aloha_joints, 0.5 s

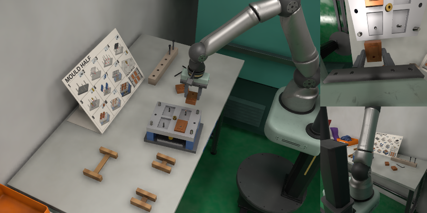R joints -16 23 23 101 -11 56 -57, 461 286 1013, 3 3 -100, 99 17 4, 44. Torso joints 509. Base. Camera 140 1263 1991, 30 -63 -72, -90 -43 0
[-0.274, 0.404, 0.406, 1.762, -0.185, 0.970, -0.990, 0.40, 0.509, 0.000, 0.000, 0.000]

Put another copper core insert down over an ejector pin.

[-0.396, 0.513, 0.407, 1.616, -0.226, 1.006, -0.863, 0.31, 0.509, 0.000, 0.000, 0.000]
